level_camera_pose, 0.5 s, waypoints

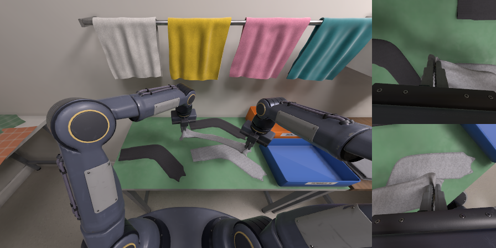R 285 474 328, 3 100 3, 72 0 -70, 3. L -13 473 439, -2 99 15, 99 0 14, 3. Base. Head 0 45. Camera 622, 0 71 71, 100 0 0
R571618332503600503572500430003 L497618360498599515599500514003 B500500500 E500500

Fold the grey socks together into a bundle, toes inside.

R583618330503600502572499430000 L508618356498599514599500515001
